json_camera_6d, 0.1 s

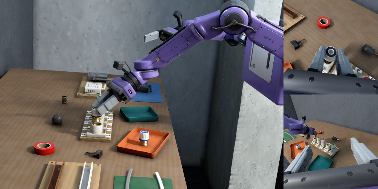R 56 -206 1869, -73 30 -61, -68 -38 63, 94. L -140 45 1544, -74 64 -20, -48 -29 83, 30. Camera 1412, 7 -95 -29
{"right": {"position": [0.056, -0.206, 1.869], "rotation": [0.043, -0.875, -0.483, -0.682, -0.379, 0.626], "gripper": 0.094}, "left": {"position": [-0.140, 0.045, 1.544], "rotation": [-0.468, -0.715, -0.520, -0.477, -0.291, 0.829], "gripper": 0.030}}

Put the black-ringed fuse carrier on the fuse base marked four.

{"right": {"position": [0.056, -0.206, 1.869], "rotation": [0.043, -0.874, -0.483, -0.682, -0.379, 0.625], "gripper": 0.094}, "left": {"position": [-0.139, 0.052, 1.547], "rotation": [-0.465, -0.719, -0.517, -0.477, -0.288, 0.830], "gripper": 0.020}}
